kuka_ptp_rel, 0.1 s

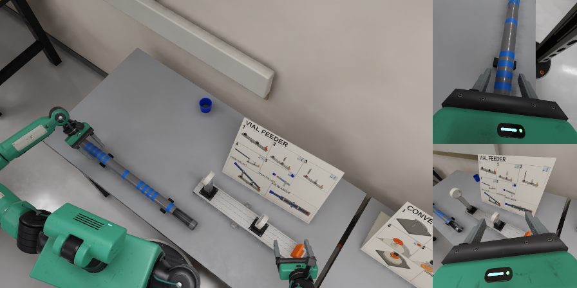R joints 99 138 -75 128 -54 59 -31, 296 -544 287, 80 29 -53, 34 -94 -1, 90. L joints 41 69 -46 106 -62 83 -80, 467 312 50, -22 -66 -72, -95 31 0, 62. Torso joints 583. Base. Camera 17 -361 1517, 40 12 -91, 31 -95 1

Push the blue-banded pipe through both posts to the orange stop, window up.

L: PTP_REL {A1 0.17, A2 -0.17, A3 -1.34, A4 0.38, A5 -0.40, A6 -1.23, A7 0.00}
L: GRIP(60.4)
